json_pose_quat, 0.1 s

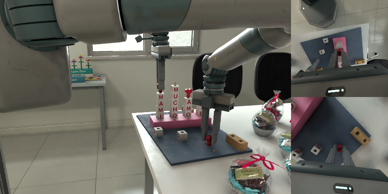R 560 -161 821, 0 0 -100, 30 -96 0, 25. L 513 75 969, 3 -1 -100, 35 94 0, 13. Base. Camera 20 -628 1151, 49 83 -26, 86 -51 0
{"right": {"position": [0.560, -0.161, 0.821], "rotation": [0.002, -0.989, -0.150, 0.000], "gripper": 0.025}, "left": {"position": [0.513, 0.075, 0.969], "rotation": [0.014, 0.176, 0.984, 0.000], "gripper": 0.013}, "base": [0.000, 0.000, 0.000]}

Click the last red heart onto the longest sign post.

{"right": {"position": [0.562, -0.160, 0.820], "gripper": 0.000}, "left": {"position": [0.512, 0.076, 0.959], "rotation": [0.008, 0.176, 0.984, -0.002], "gripper": 0.000}}
